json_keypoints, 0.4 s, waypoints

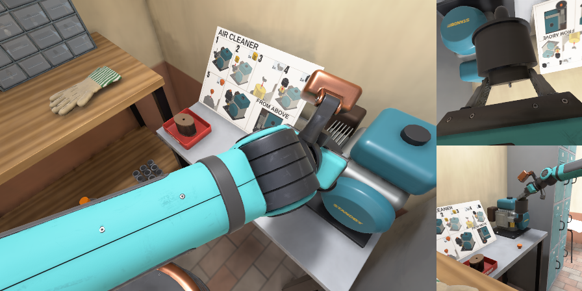R 635 -216 1010, 79 -14 -60, 17 99 0, 77. Camera 336 -225 1363, 44 40 -80, 59 -81 -8
{"arm": {"points": [540.0, -199.6, 1082.2, 626.2, -264.0, 1010.2, 642.9, -168.4, 1010.1]}}

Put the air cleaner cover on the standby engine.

{"arm": {"points": [539.6, -199.4, 1082.0, 624.3, -272.2, 1009.9, 643.9, -159.8, 1009.8]}}
